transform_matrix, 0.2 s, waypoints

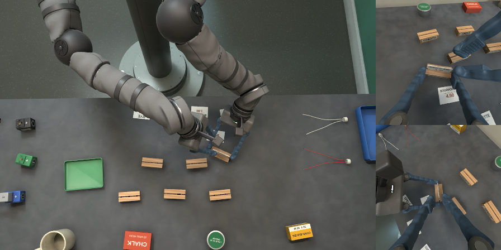R 605 252 100, 17 46 -87, 94 -35 0, 20. L 601 290 24, 59 -26 -77, -41 -91 0, 68. Camera 754 169 1050, -22 0 -97, -1 100 0
right matrix: 0.304 0.937 0.173 0.605 0.816 -0.350 0.460 0.252 0.492 0.002 -0.871 0.100; gripper: 0.020
left matrix: 0.699 -0.410 0.586 0.601 -0.315 -0.912 -0.262 0.290 0.642 -0.002 -0.767 0.024; gripper: 0.068

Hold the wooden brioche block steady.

right matrix: 0.354 0.913 0.204 0.608 0.792 -0.409 0.454 0.264 0.498 0.001 -0.867 0.096
left matrix: 0.700 -0.409 0.585 0.601 -0.315 -0.913 -0.261 0.290 0.641 -0.002 -0.768 0.023; gripper: 0.058
